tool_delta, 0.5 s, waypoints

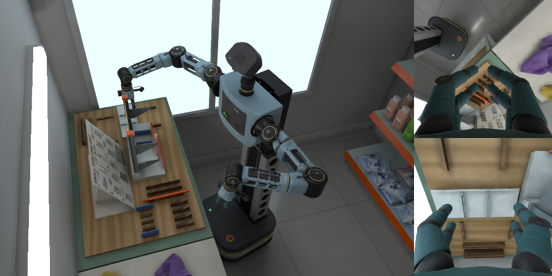R -410 1462 1606, 0 100 -1, 28 -1 -96, 103, tips 18 -60 131, 19 59 131, -19 60 131, -19 -59 131. L 103 1361 900, -11 99 6, -49 0 -87, 15, tips 19 15 131, 19 -16 131, -19 -15 131, -19 16 131. Base. Camera 1611, 2 73 68, 100 -2 0

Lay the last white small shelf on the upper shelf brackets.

R478477568501501500501t500500500i500500500m500500500r500500500 L500500500500500500501t500500499i500500499m500499500r500500500 B500500500
